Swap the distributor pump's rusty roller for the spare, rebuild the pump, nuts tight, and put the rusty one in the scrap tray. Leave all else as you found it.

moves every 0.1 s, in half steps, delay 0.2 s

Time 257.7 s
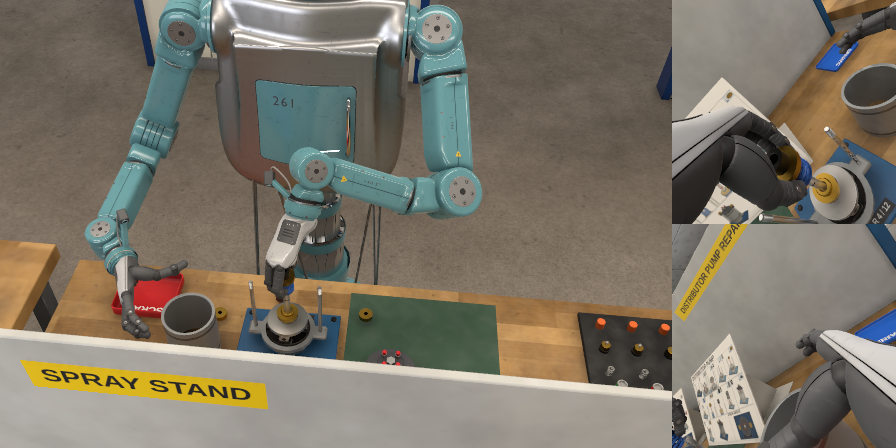C546 R425761455596507473473499404096t515464606i521630607m504630608e402746560 L479751457500600500536500593029t515476624i524432625m507432625e556727490

hold
L503502500
L506506499
L504512501
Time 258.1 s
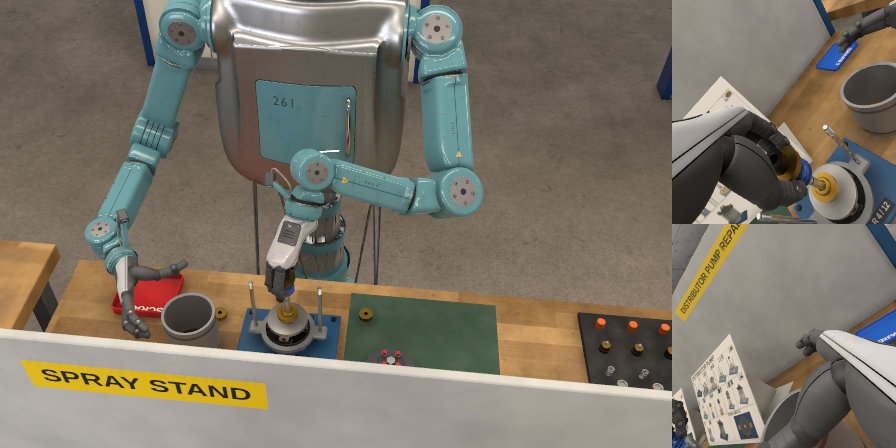C546 R425761455596507473473499404096t515464606i521630607m504630608e402746560 L479752457500600500536500593029t515476624i524432625m507432625e557727491

L502520501
L500526500t503478494m499509497
L500530500
L500532500
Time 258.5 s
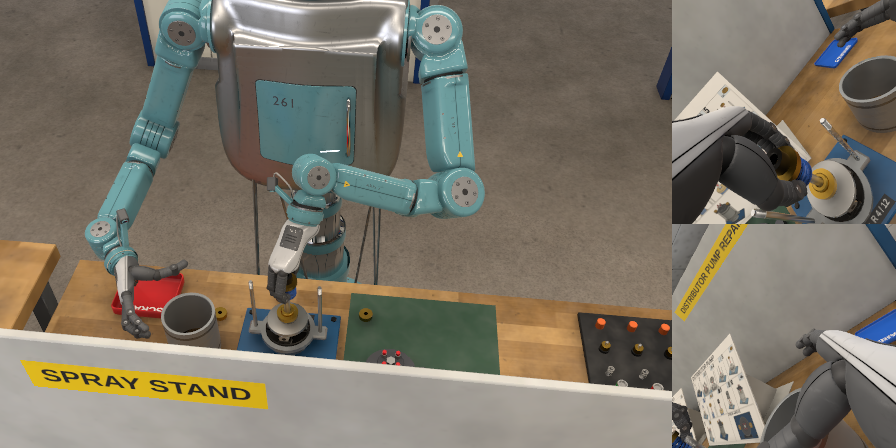C546 R425761455596507473473499404096t515464606i521630607m504630608e402746560 L480754458500600500536500593029t515476624i524432625m507432625e558728492

L500534500
L500536500
L500536500
L500530500
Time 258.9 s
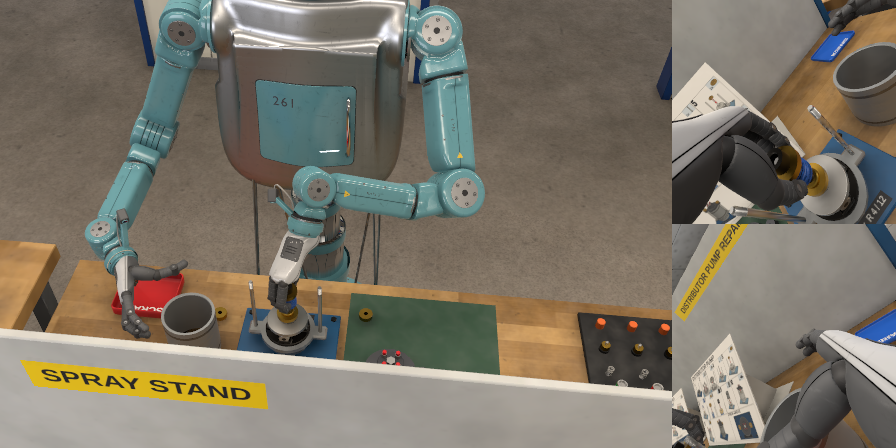C546 R425761455596507473473499404096t515464606i521630607m504630608e402746560 L480763457500600500536500593029t516476624i524432626m506433625e559730494

L500520500e504502501
L500510500
hold
hold
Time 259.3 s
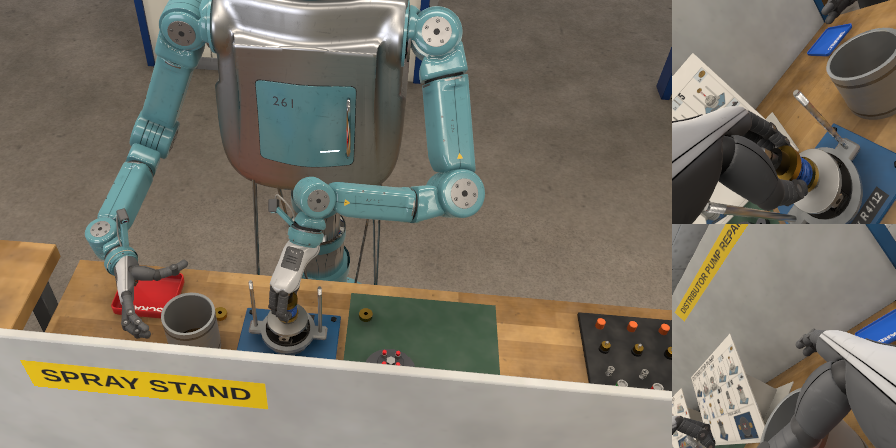C546 R425761455596507473473499404096t515464606i521630607m504630608e402746560 L480768458500600500536500593029t516476624i524432626m506433625e559732496

R504508501501500498500t500502503i500497503m500498503 Lt501484496i499509498m500506498
R510520500t500508507i500491507m500492507 Lt500494499i500503499m500502499
R520536498t500512509i500488510m500488510 Lt500501500i500499500m500499500
R525548497500502500500t500511508i500488509m500488509 Lt500501500i500499500m500499500
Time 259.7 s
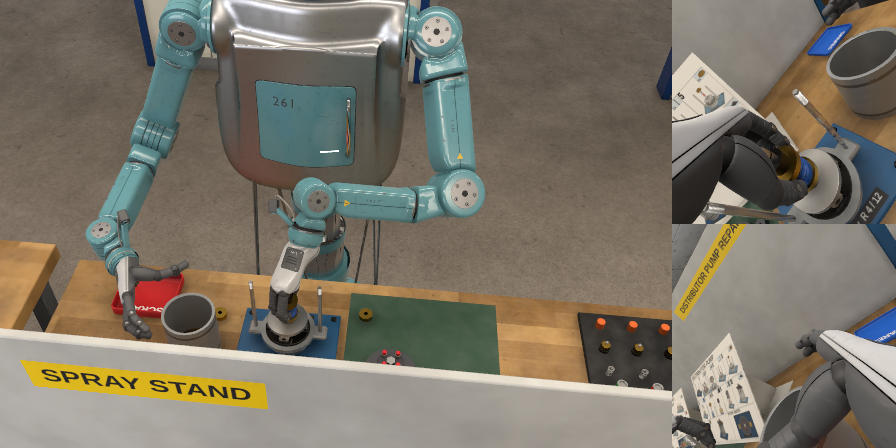C546 R426762455596506473472500404096t515464607i521629607m504630609e402746560 L480769457500600500536500593029t516476624i524432626m506432625e560732496

R522550497t500508506i500495504m500495504 Lt500502500i500498500m500498500
R518544497t500501502i500494504m500495504 Lt500502500i500498500m500498500
R514534496t500496497i500494503m500495503 Lt500505500i500494500m500494500
R510524497t500497497i500494503m500494503 L500498500t500509500i500490500m500490500
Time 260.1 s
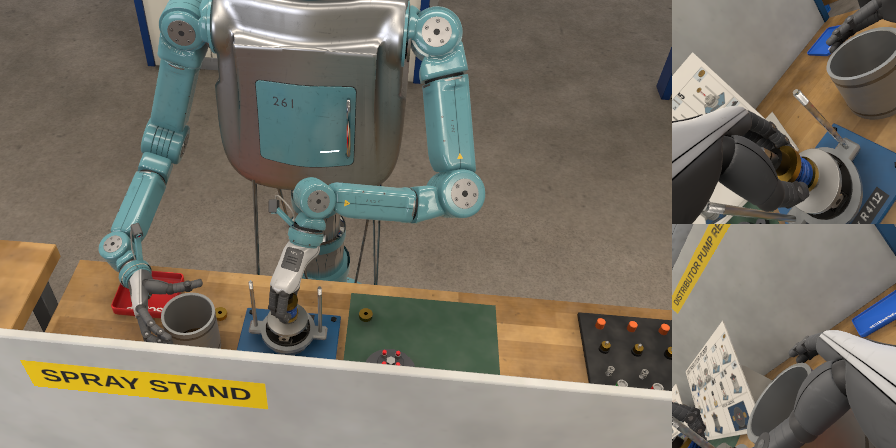C546 R430771455596506472472500404096t515477617i521617618m504617619e408748558 L480768457500600500536500593033t516478625i524430626m506431625e560732496

R506514499t500501500i500494503m500494503 L500488500t499507500
Rt500504502m500495503 L500474500
R500500500t500504503i500497503m500495503 L500460500i500499500
Rt500504503i500502500m500495502 L500452500
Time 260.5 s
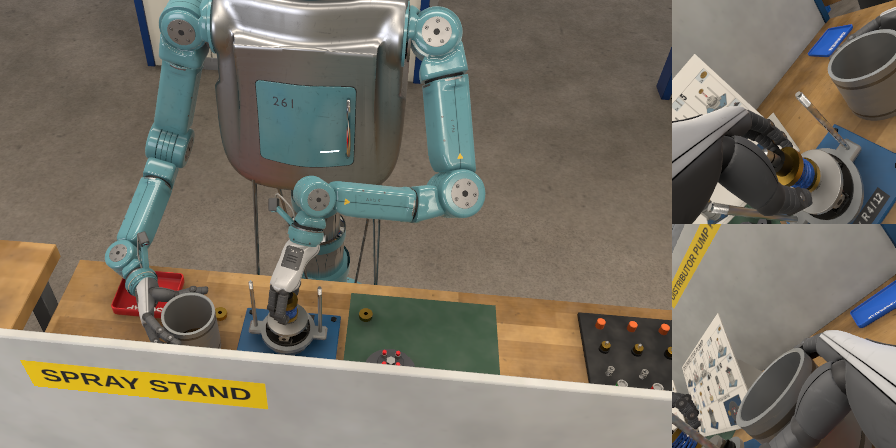C546 R432776454596506472472500404096t515476616i521609622m504610623e410749555 L480767457500600500536500593051t516486625i524420626m506421625e560732496

Rt500504502i500502499m500494500 L503446500
Rt500504502m500495500 L511444499500502500500t500502500i500498500m500498500
Rt500506503m500495500 L542458492500516500500t500507500i500493500m500493500
Rt500504503m500499501 L575474483501532498500e595466496
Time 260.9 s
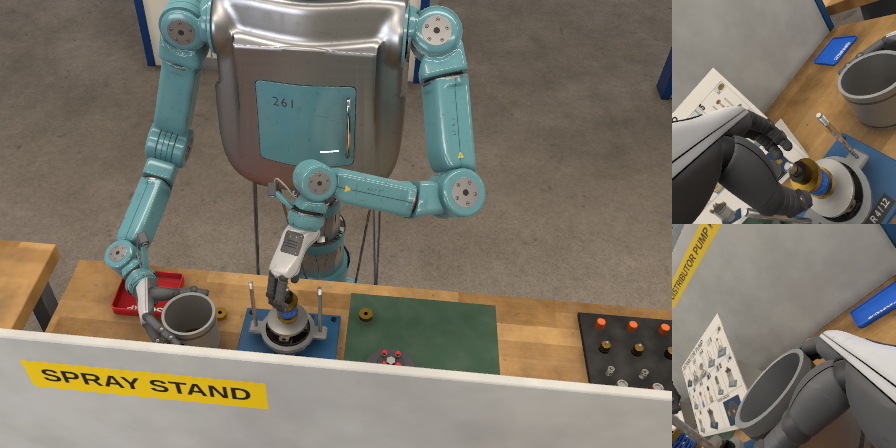C546 R432776454596506472472500404096t515481619i521611622m504604625e410749555 L480756457500600500536500593052t515487625i524420626m506420625e559729493

Rt500504502 L599488479501540498500
Rt500505502 L604496478502542501500
Rt500507502i500496501m500497500 L604500478502544501500
Rt500521504i500486504m500491500 L606500477500542500500
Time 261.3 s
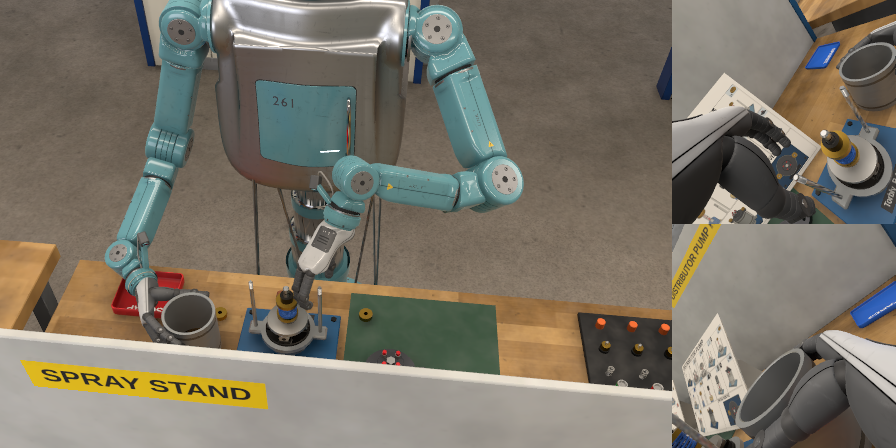C546 R432776454596506472472500404096t515486622i521611621m504604626e410749555 L497751454500600500557500582065t515493625i524413626m506413625e575723492

Rt501536504i500477505m500485500 L600498477500540500500
Rt501540502i499476504m500482500 L589498481502536501500
Rt501540502i499475505m500478499 L565500485500526500500
Rt501540502i499474505 L540500491500516500500
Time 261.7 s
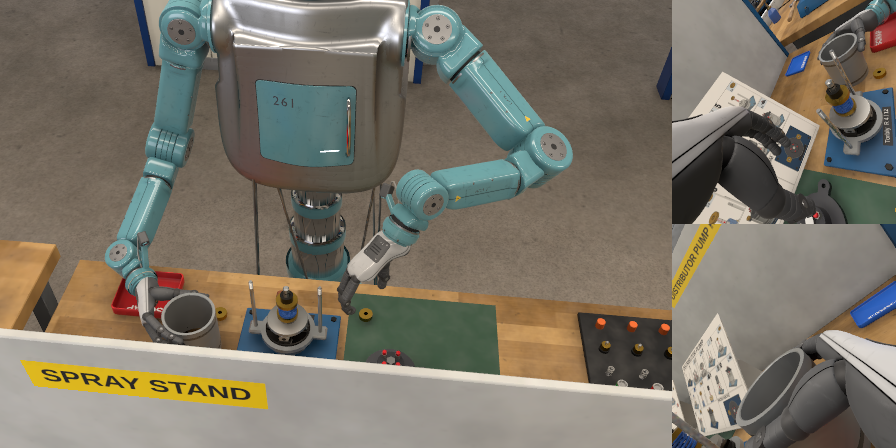C546 R432776455596506472472500404096t515492624i521605623m504604625e410749555 L516751450500600500577500564066t515493625i524413626m506413625e597712500

L518500497
Ri500473505
hold
L500502500
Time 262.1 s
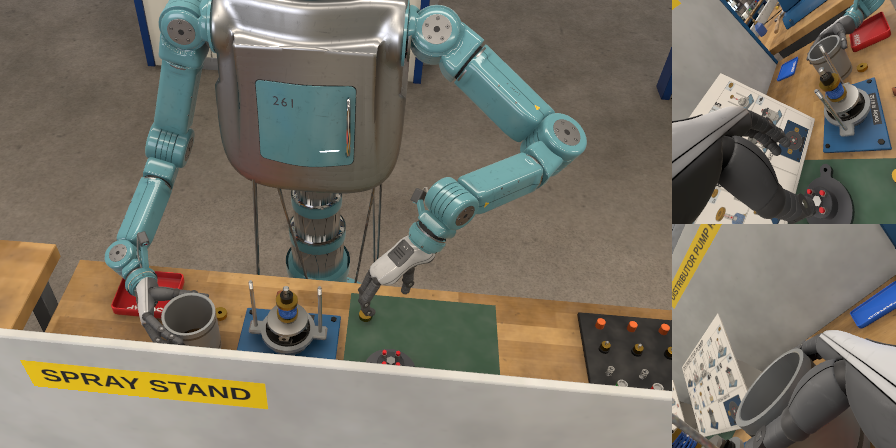C546 R432776454596506472472500404096t515491624i521605624m504603625e410749555 L526750447500600500585500553066t515493625i524413626m506413625e603708503

hold
hold
hold
L500502500
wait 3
R500488500501498498500
R500474500500498497500
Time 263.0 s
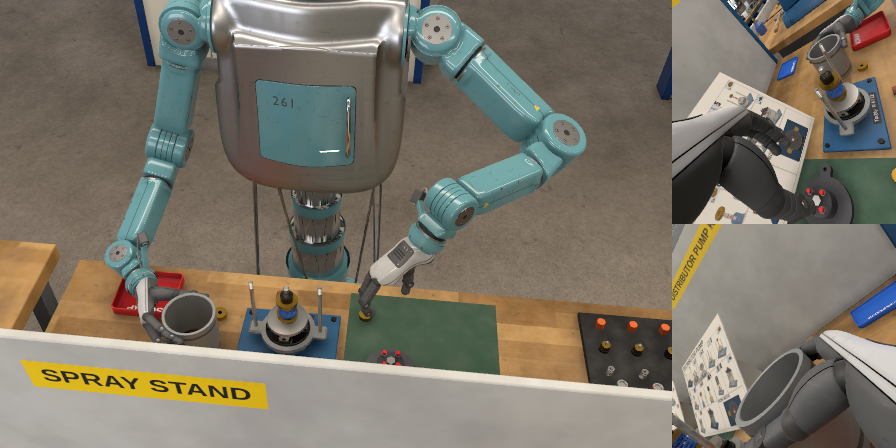C546 R432776454596506472472500404096t515491624i521605624m504603625e410749555 L526751447500600500585500553066t515493625i524413626m506413625e603708503

R498452499
R500434500500498497500
R500410500
R500396497498498499500e451484523
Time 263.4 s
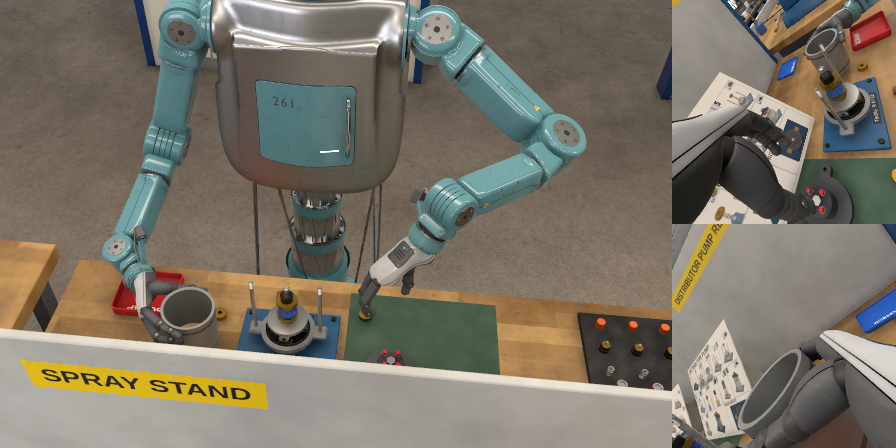C546 R432769454596504473473501404096t513491623i521605624m503603625e409748557 L526751447500600500585500553066t515493625i524413626m506413625e603708503

R500390497498496499500t505542503i499474505m502479500
R501388498500496500500
R506388499500496500500
R516392502
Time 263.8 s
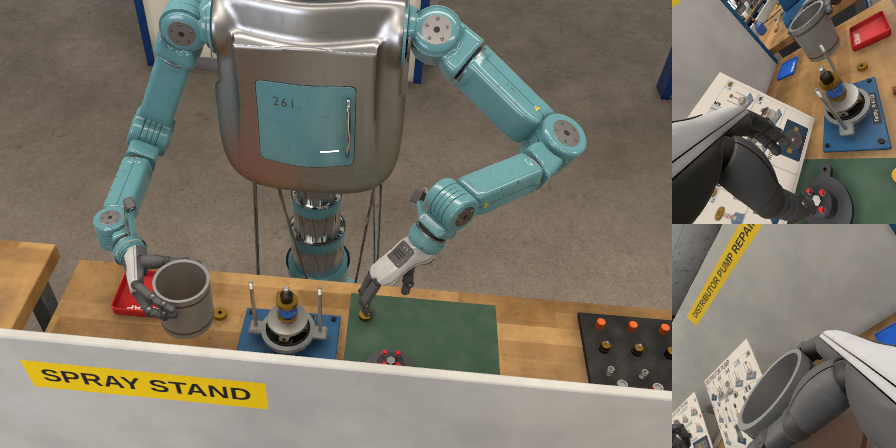C546 R432748454597504475475501403096t513490623i521605624m503602625e400745561 L526751447500600500585500553066t515493625i524413626m506413625e603708503

R536402503498496499500 L502500501
R560416505498496499500
R583444505498496499500
R599468507
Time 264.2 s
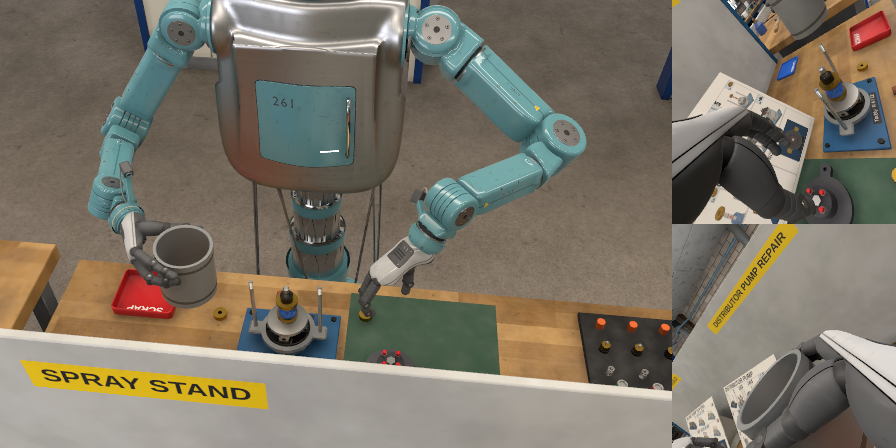C546 R438726455597504477477501403096t514489623i521605624m503602626e388739560 L526751447500600500585500553066t515493625i524413626m506413625e603708503

R606484508501496498500t505543503i498475505
R609492507
R607500506500498500500
R600506506500498500500
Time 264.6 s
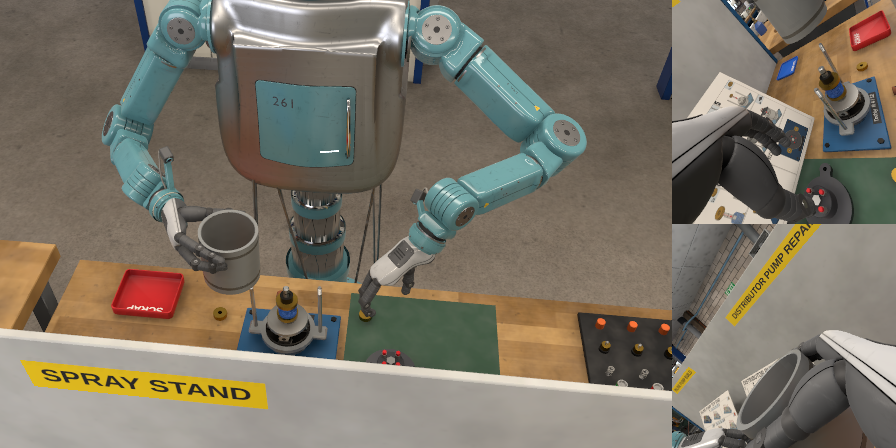C546 R459720456598504480480501402096t514489623i520606624m503601626e389739554 L526751448500600500585500553066t515493625i524413626m506413625e603708503

R575530506500498500500
R545556505500498500500
R518574504
R503578502
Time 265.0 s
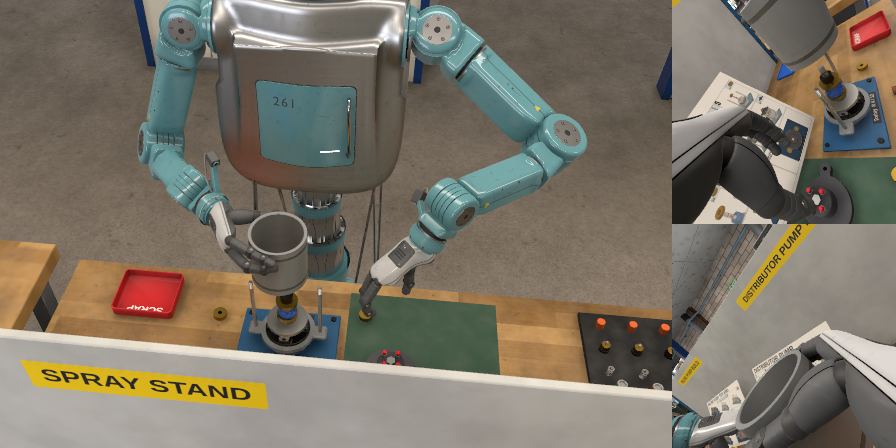C546 R478725457598504481481501402096t515489623i520606624m503601626e406747552 L526751447500600500585500553066t515493625i524413626m506413625e603708503

R500578500
R504574501500498500500
R500564500
R490554497502502501500
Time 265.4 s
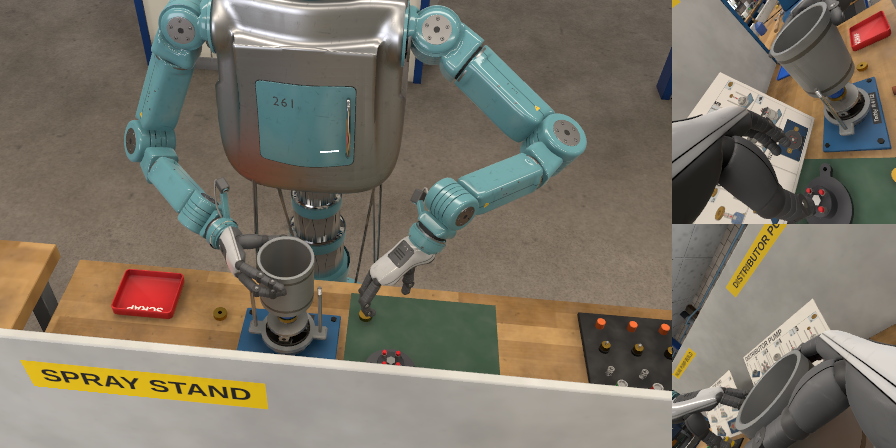C546 R480741458598503482482500402096t515489623i520606624m503601626e400745552 L526751448500600500585500553066t515493625i524413626m506413625e603708503

R488542496t502543503m502481500
R500532503
R502518501
R500508500
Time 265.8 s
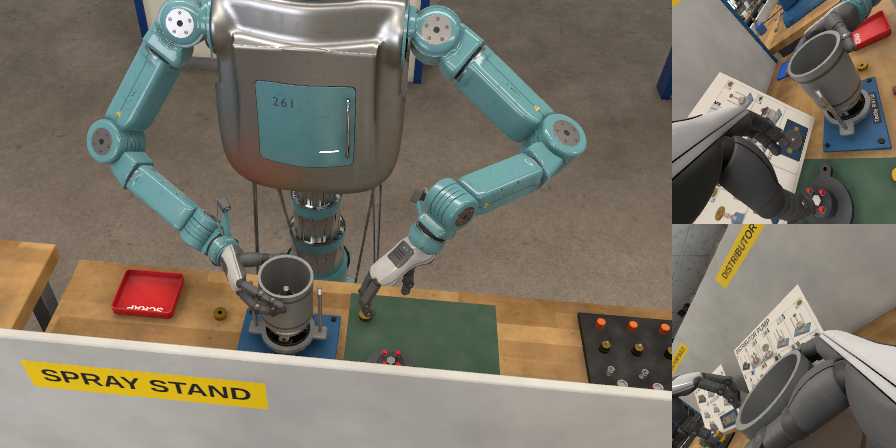C546 R479752457598503482482501402096t515489623i520606624m503601626e387735539 L526751447500600500585500553066t515493625i524413626m506413625e603708503

hold
hold
R500502500497500500500 L502514497500492500500
R497508500498500499500 L503532490500480500500
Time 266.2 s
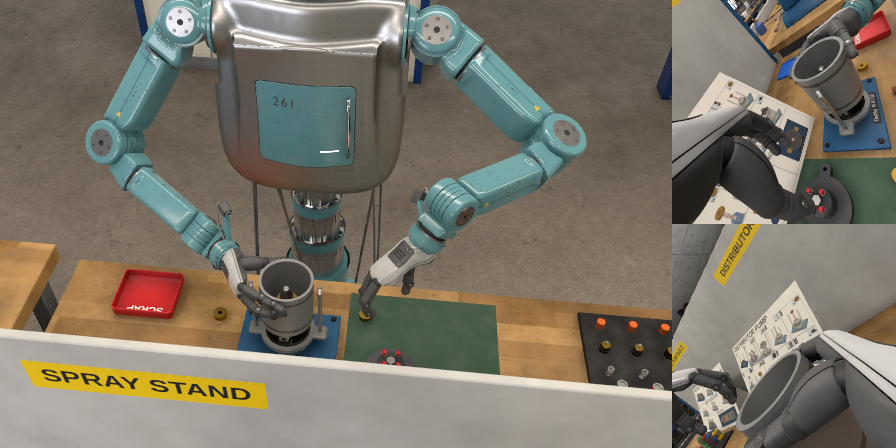C546 R479754458598503482482501402096t514489623i520606624m503601626e387734537 L526751447500600500585500553066t515493625i524413626m506413625e603708503

R497512500500500497500 L508558481500460500500
R497514500497500498500 L511580473500444500500
R500518500 L512592472500438500500
R500520500 L514590470498438499500
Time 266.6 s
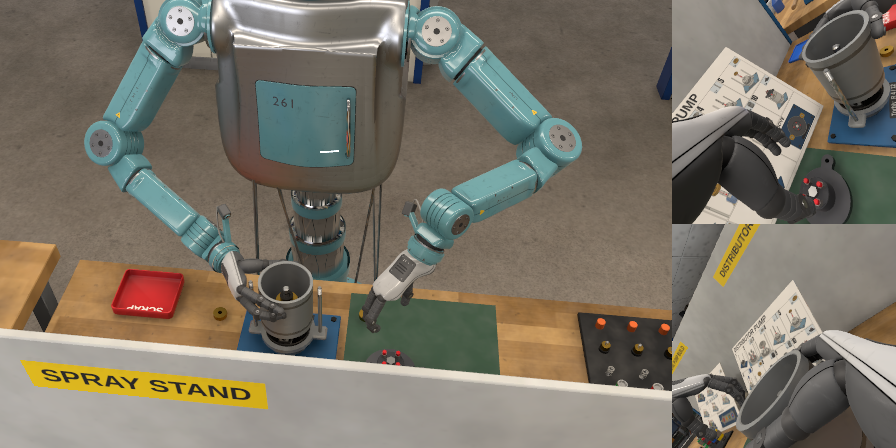C546 R479756458598502482482500402096t514489623i520606624m503601626e387733536 L527758445500600500575500566066t515493625i524413626m506413625e602711505

R500520500 L510568477498452499500
R500518500 L506544487498470499500
R500512500 L503520492498486499500
R500512500
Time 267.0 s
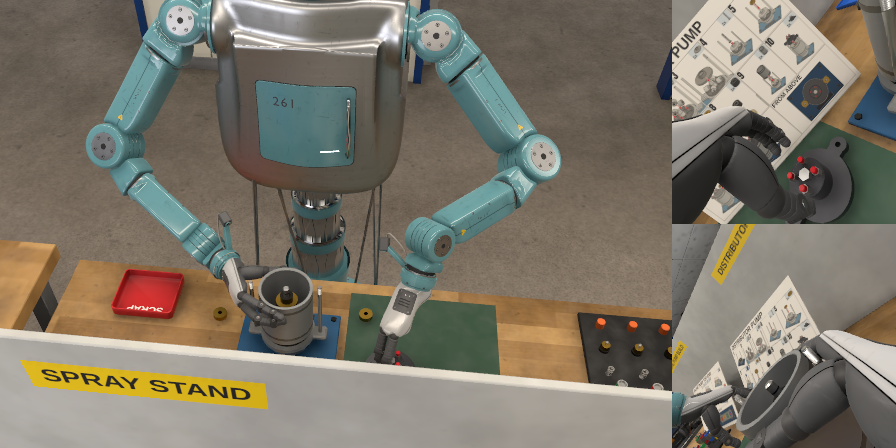C546 R479761458598502482482499402096t514489623i520606624m503601626e388733534 L529776439500600501542499591066t515493625i524413626m506413625e596722508

R500510500 L500500500
R500508500
R500504500
hold
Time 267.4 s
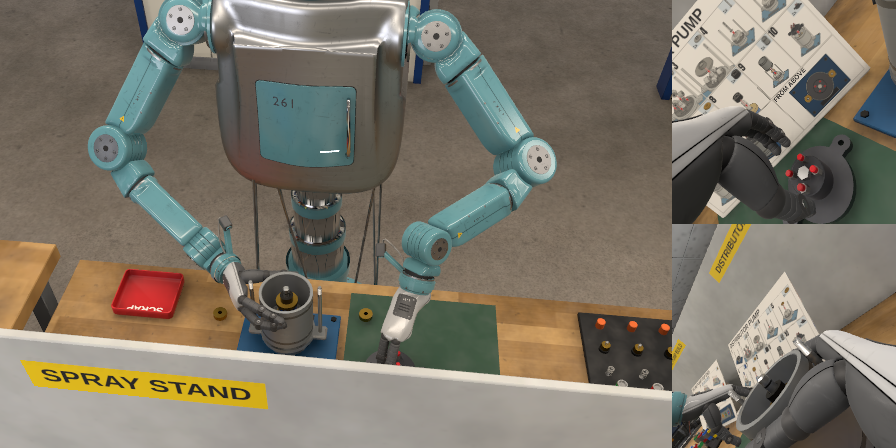C546 R479764458598502482482499402096t514489623i520606624m503601626e389733533 L530778438500600500537500593066t515493625i524413626m506413625e594724508

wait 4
Ri500475505 L500498500
hold
hold
hold
R500500500t501522504i499488503m501490500 L500514497500496500500
Rt501500500i499500500m499500500 L498528496500494500500
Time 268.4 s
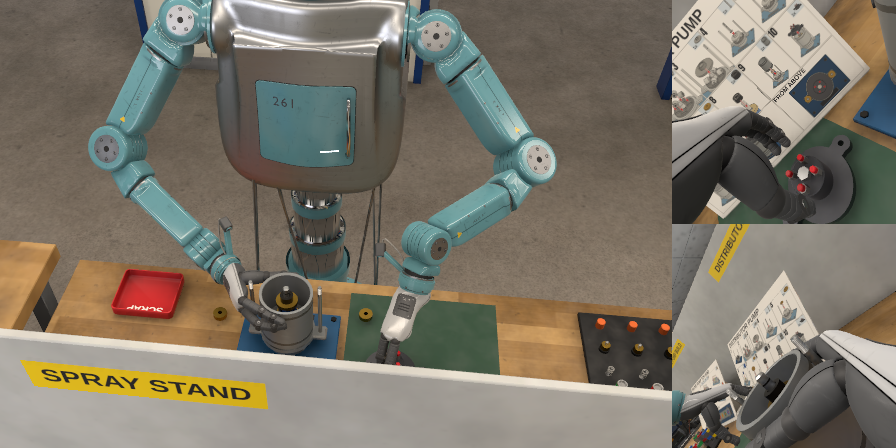C546 R479764457598502482482499402096t514489623i521606624m503601626e390733532 L530778438500600500537500593066t515493625i524413626m506413625e594724508

Rt500499500i500501500m500501500 L498544499
Rt500499500i501501499m500501500 L498550499499498502500t500497500i500502500m500503500
Ri501500499m501502500 L500544500t500495500i500504500m500505500
Rt501501501i501502499m500503500 L500532500t500495500
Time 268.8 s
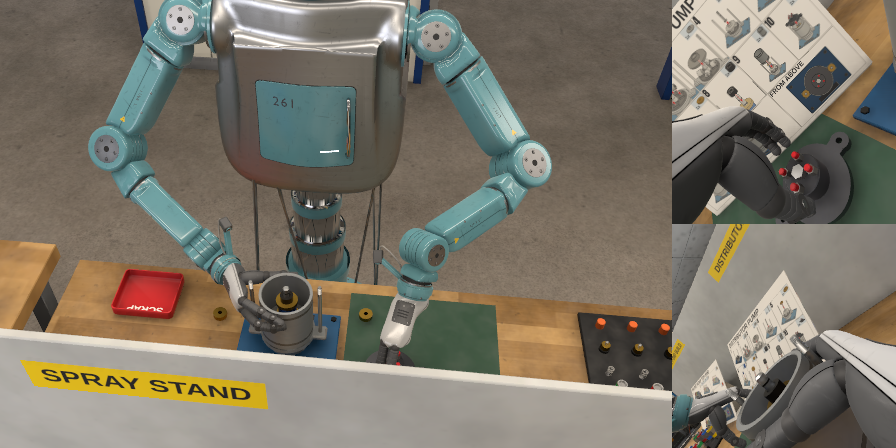C546 R479764457598502482482499402096t514487622i520607623m503602626e390733532 L529782438500600500534500594066t515493625i524413626m506413625e592726509

Rt501496497i501509493m500509496 L500516500t500495500i500504500m500505500
R499500502500500500500t502493494i501515489m501511494 Lt500496500i500504500m500505500
R488500503i501511491 Lt500496500i500505500m500505500
R473502504t502495495i500503498 Lt500496500i500505500m500505500
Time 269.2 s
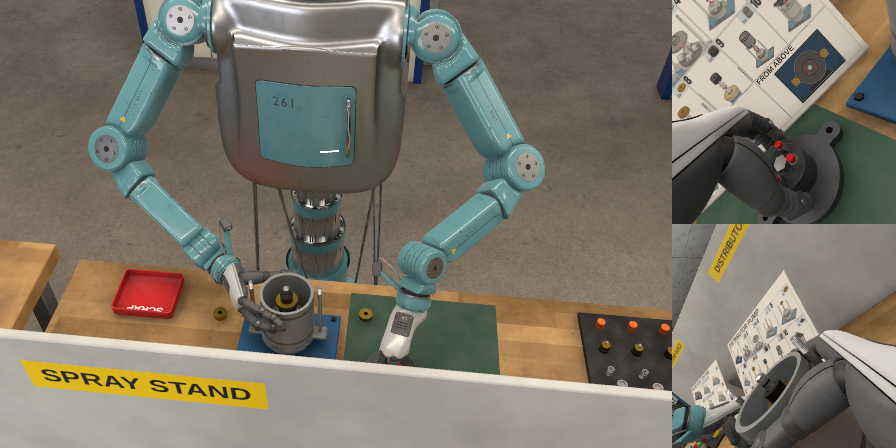C546 R479764457598501482482499402096t514482621i520610623m503605626e390733532 L529791438500600500534500594057t515489625i524416626m506418625e590729510

R453500508t501499499i500496503 Lt500496500i500505500m500505500
R436496513t500502502i500494505 Lt500501500i500506500m501500500
R415492517t501504502 Lt501484498i499508499m500507498
R404486518t500503501i500497502 Lt502467491i498516497m500515495
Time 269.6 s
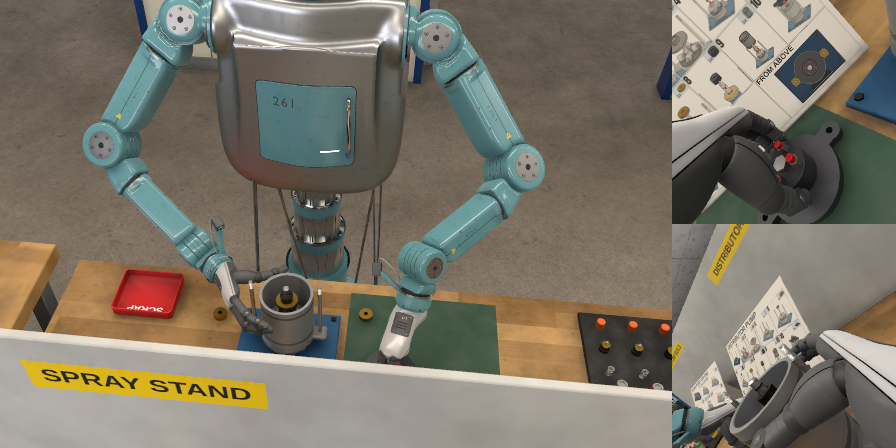C546 R473764458598501482482499402096t516474615i521619615m504615620e386731533 L529791438500600500534500594048t515485625i524422626m506423625e590729510

R407472518 Lt504454483i497523494m499522492
R422462515
R450462509 Lt505455483i497526493m499524492
R476470504
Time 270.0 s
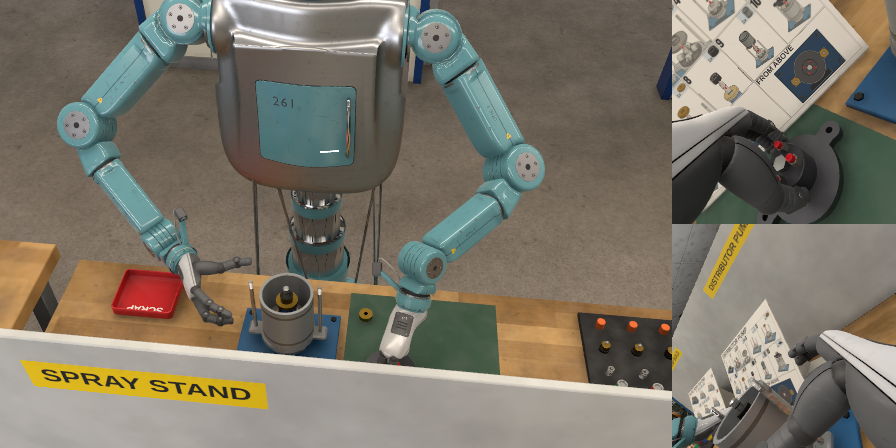C546 R454761462598502481481499402096t516479617i521615619m504615620e374721538 L529791438500600500534500594044t515482624i524423626m506424625e590729510

R492482501 Lt505455482
Rt499500500 L500500500
hold
hold
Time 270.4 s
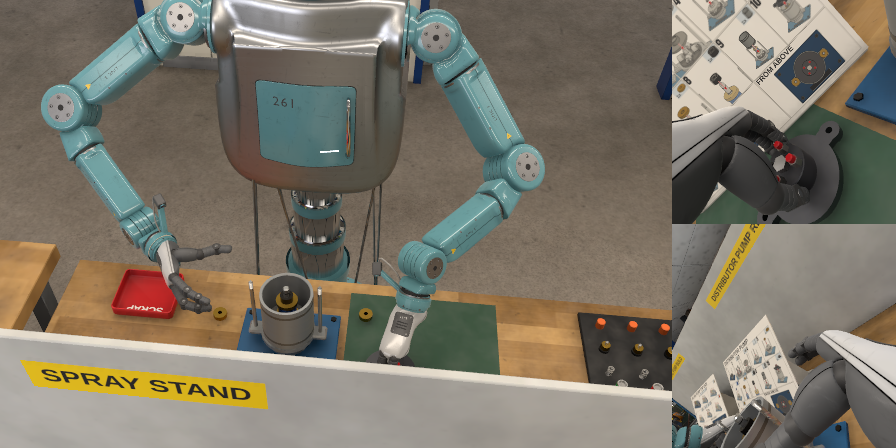C546 R447755463598502482482499402096t516479618i521615619m504615620e368715541 L529791438500600500534500594043t515482625i524424626m506425625e590729510

Rm500499500
Rt500502502i498498502m500483502
Rt500505504i496494504m500449490
Rt500508505i495492504m501438470
Ri496492503m502451456
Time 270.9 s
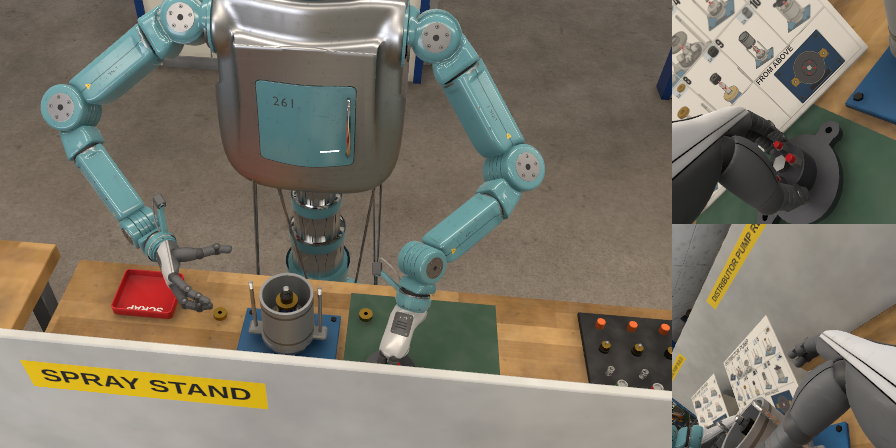C546 R447754463598501482482499402096t515480619i520614620m504605621e368715541 L529791438500600500534500594043t515482624i524424626m505425625e590729510

Rm502477465
hold
Rm500498494
hold
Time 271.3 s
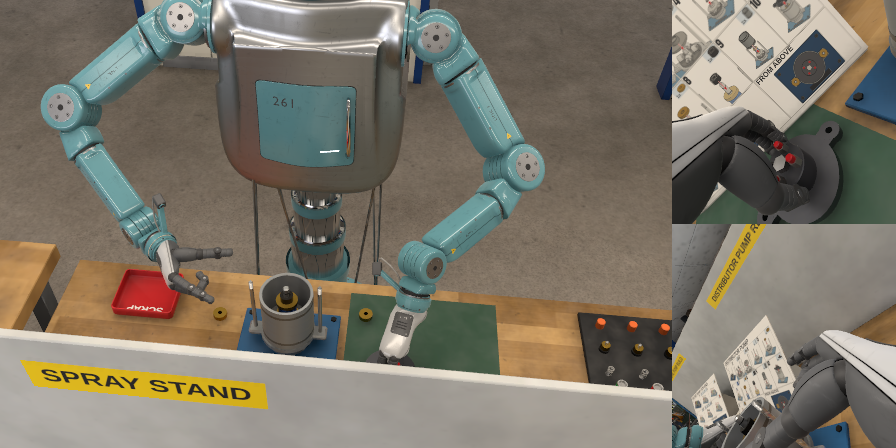C546 R447754463598501482482499402073t515487623i515606623m506545578e368715541 L529791438500600500534500594043t515482624i524424626m505425625e590729510

Rm500500499
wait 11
R499504502502498507500t500502501i500494502 L500488500
R498510503503494518500t500507502i500487502 L500474500
R496518505504486534500t500512501i500483501 L500450497
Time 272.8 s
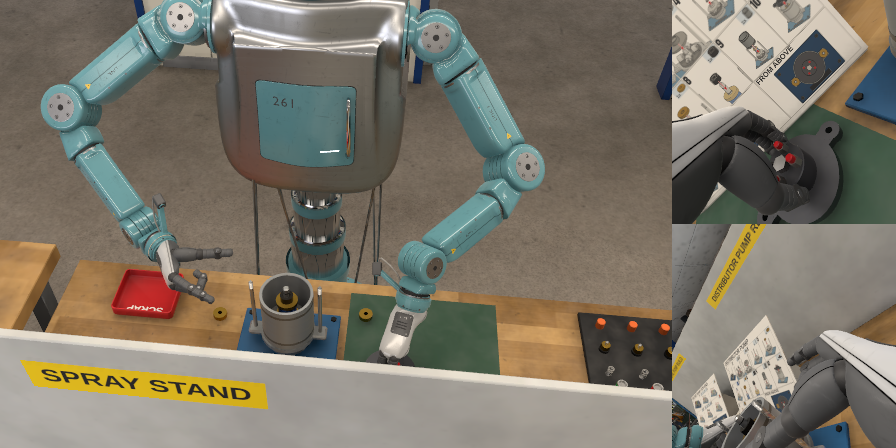C546 R447754463598501482482499402072t515487623i515606623m506544575e368715541 L529791438500600500534500594043t515482624i524424626m505425625e590729510

R495524509504480547500t500513501 L498426496e518472484
R496530512505478558500t500511500i500490500 L497396498
R498536512505476565500t500511500i500488500 L496384499
R498536512499474568500t500511500i500487500 L492380497
